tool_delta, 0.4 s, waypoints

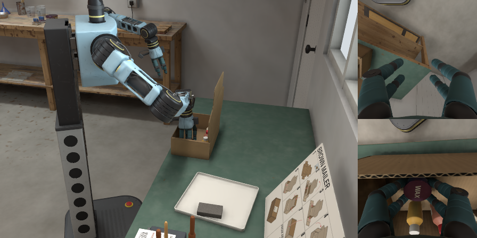R 55 828 1385, 13 99 -4, 28 0 96, 37, tips 19 -26 131, 19 27 131, -19 26 131, -19 -26 131. L -91 637 1806, 26 96 5, -25 2 97, 52, tips 19 34 131, 19 -34 131, -19 -34 131, -19 34 131. Base. Camera 1619, 0 46 89, 100 -1 0

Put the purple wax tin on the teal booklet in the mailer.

R500499500500500500513t500493500i500508500m500508500r500493500 L500500500500500500501t500500500i500499500m500500500r500500500 B500500500
